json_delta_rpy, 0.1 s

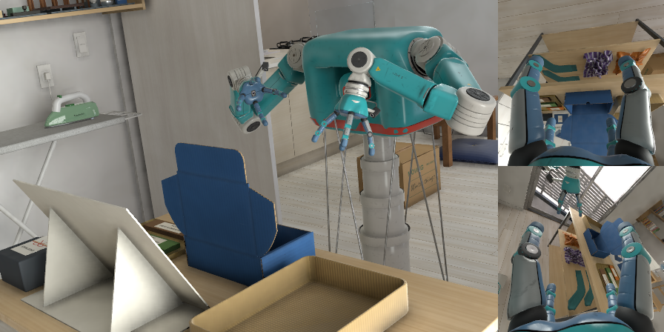R 374 -113 268, 34 91 -25, 92 -38 -12, 126, tips 0 -73 123, 72 0 123, 0 72 123, -72 0 123. L 422 268 189, 43 0 -90, -64 71 -31, 126, tips 0 73 123, 73 0 123, 0 -73 123, -73 0 123. Base. Camera 1544 1411 584, -56 -79 -26, -79 60 -12

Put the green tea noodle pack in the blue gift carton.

{"right": {"position": {"x": -0.8, "y": 0.0, "z": 0.3}}, "left": {"position": {"x": -0.7, "y": 0.0, "z": 0.4}}, "base": {"forward": 1.1, "left": -1.1, "turn_left": 1.2}}
